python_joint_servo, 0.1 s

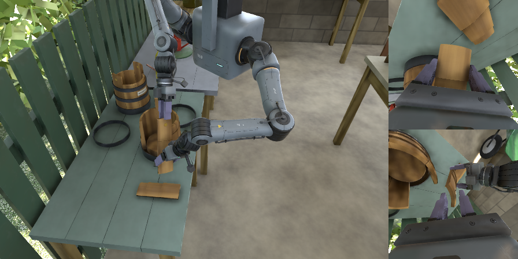R joints 141 -2 -129 110 -25 8 -147, 469 102 276, 36 33 -87, 5 93 37, 30. L joints 59 51 -62 96 -65 1 21, 538 174 112, 18 -56 -81, 93 -18 33, 74. Torso joints 487. Base. Camera 988 820 970, -52 -54 -66, -72 70 -1
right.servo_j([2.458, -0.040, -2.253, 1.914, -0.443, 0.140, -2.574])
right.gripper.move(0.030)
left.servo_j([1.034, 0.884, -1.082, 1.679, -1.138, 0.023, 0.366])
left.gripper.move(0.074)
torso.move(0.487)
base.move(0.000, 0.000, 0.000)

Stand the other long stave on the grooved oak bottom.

right.servo_j([2.419, -0.077, -2.279, 1.880, -0.424, 0.119, -2.577])
right.gripper.move(0.000)
left.servo_j([1.034, 0.885, -1.082, 1.679, -1.137, 0.025, 0.365])
left.gripper.move(0.065)
